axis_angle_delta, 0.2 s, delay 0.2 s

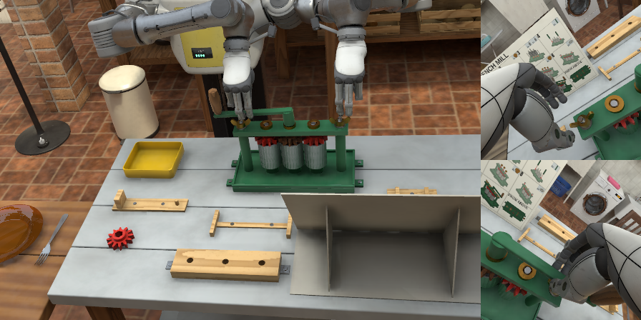R 577 157 215, 0 0 -100, 100 -6 0, 12, tips 16 37 133, 25 66 135, 7 66 134, -11 44 65. L 592 399 230, 0 0 -100, -100 6 0, 46, tips 14 -20 134, 26 -82 135, 6 -82 135, -11 -43 72. Camera 1725 368 1006, -76 -17 -63, -10 99 -14

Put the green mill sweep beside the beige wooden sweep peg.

right position: 0.1 0.0 1.4; gripper: 0.0; thumb: 0.3 2.4 -1.0; index: -0.2 -1.2 -0.5; middle: 0.0 -1.2 -0.5; ring: 0.0 0.1 -0.4
left thumb: 0.0 0.0 0.0; index: 0.0 0.1 0.0; middle: 0.0 0.0 0.0; ring: 0.0 -0.1 -0.1
